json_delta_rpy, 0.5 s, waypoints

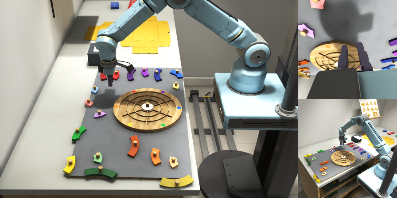R 650 53 97, 0 0 -100, 0 -100 0, 21. Base. Camera 462 1224 859, 2 -81 -58, -100 -2 0

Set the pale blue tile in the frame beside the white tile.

{"arm": {"position": {"x": 78.8, "y": -44.7, "z": -20.4}, "rotation": {"roll": 0.5, "pitch": -0.5, "yaw": 0.0}}}
